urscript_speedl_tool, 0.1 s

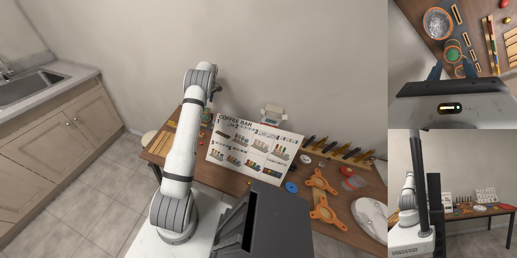R 99 577 794, 0 100 1, -72 0 -69, 50. Base. Head -66 47. Camera 757, 0 73 68, 100 0 0

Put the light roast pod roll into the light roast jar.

speedl(in_tool([0.000, 0.000, 0.000, 0.00, 0.00, 0.00]), a=5)
rq_move(139)
set_base([-0.111, 0.000, 0.00])
set_head([0.00, 0.00])
